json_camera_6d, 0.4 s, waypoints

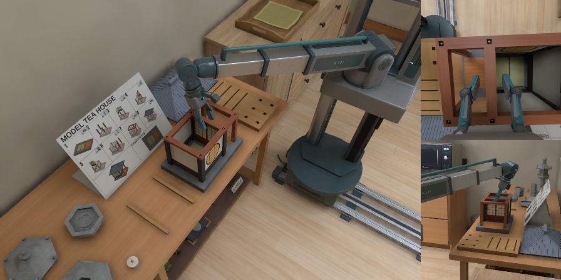R -14 -73 1337, 31 74 60, -55 65 -52, 46. Base. Camera 1182, 0 -63 -78
{"arm": {"position": [-0.014, -0.073, 1.337], "rotation": [0.775, 0.171, -0.609, -0.553, 0.651, -0.520], "gripper": 0.046}, "base": [0.000, 0.000, 0.000]}

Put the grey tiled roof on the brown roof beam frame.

{"arm": {"position": [-0.015, -0.100, 1.307], "rotation": [0.770, 0.176, -0.613, -0.560, 0.647, -0.518], "gripper": 0.040}, "base": [0.000, 0.000, 0.000]}
